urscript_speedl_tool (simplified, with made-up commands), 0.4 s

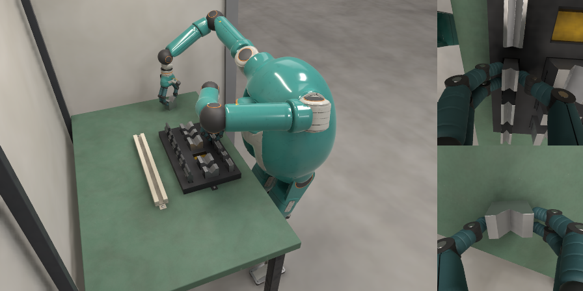R -260 878 1493, 0 100 0, -58 0 -81, 57, tips 0 -37 145, 12 37 146, -12 37 147. L -32 872 1158, 3 100 1, -93 3 -37, 16, tips 0 17 145, 12 -16 147, -12 -16 147. Base. Camera 926, 0 62 78, 100 1 0

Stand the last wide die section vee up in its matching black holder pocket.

right: speedl(in_tool([-0.001, -0.001, 0.000, 0.00, 0.00, 0.00]), a=5)
right: rq_move(177)
right: set_thumb([0.000, 0.046, -0.011])
right: set_index([0.000, -0.033, -0.006])
right: set_middle([0.000, -0.034, -0.006])
left: speedl(in_tool([0.001, 0.000, -0.014, 0.00, 0.00, 0.00]), a=5)
left: rq_move(192)
left: set_thumb([0.000, 0.023, 0.001])
left: set_index([0.000, -0.023, 0.001])
left: set_middle([0.000, -0.023, 0.001])
set_base([0.000, 0.000, 0.000])
